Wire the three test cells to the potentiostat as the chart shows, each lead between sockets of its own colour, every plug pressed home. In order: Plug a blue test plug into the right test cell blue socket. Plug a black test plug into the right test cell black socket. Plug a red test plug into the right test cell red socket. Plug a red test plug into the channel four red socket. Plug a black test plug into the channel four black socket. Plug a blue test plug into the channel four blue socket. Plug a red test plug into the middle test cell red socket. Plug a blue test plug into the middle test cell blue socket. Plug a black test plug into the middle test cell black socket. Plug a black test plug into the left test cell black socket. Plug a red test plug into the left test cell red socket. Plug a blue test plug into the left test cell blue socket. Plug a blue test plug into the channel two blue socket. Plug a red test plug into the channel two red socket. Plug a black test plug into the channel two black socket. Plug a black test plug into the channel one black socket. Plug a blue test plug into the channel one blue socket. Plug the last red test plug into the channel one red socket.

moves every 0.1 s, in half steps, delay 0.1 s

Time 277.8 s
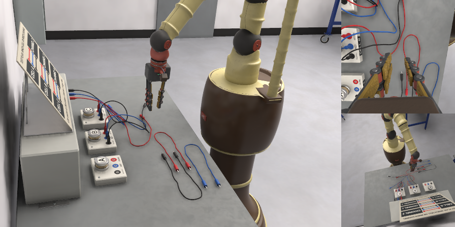C529 R498683606497600507594501534030e564547650

B500532499
B500542499
R503498495 B500548500
B500548500
B501543499
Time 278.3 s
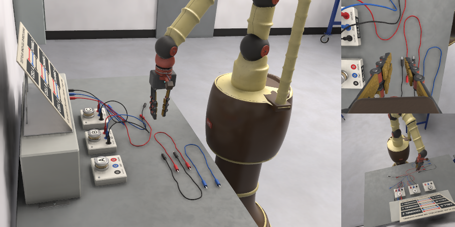C529 R504683586497600507594501534030e570547633

B501534499
B500522500
hold
hold
hold
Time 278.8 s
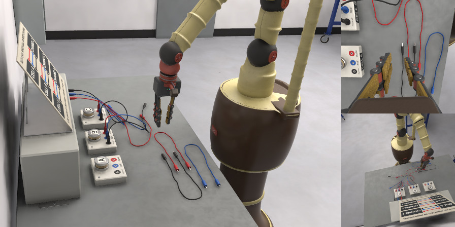C529 R507683574497600507594501534030e574547619

hold
hold
hold
hold
R501496504500500500500
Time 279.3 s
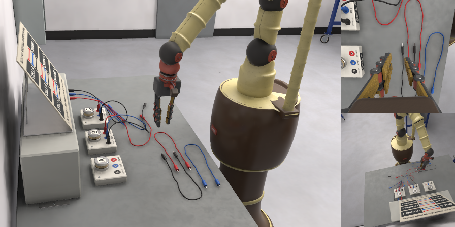C529 R507683574497600507594501534030e574547619

R501496504
hold
R508504500
R523520498500498500500
R536548497500496500500
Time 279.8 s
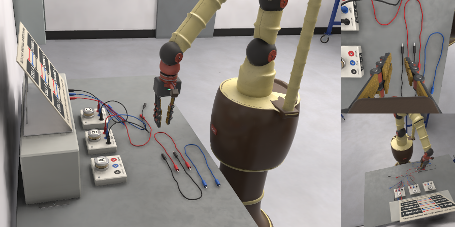C529 R508684574497600507594500534030e574547619

R532584496500498500500
R521610499
R512614501500502500500
R508600502
R506576502
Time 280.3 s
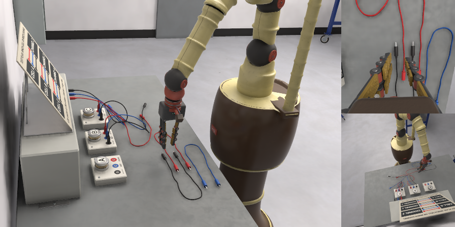C529 R514710573498600509594499535030e567557610

R503548503
R501520502
R501504502
R499496502
hold
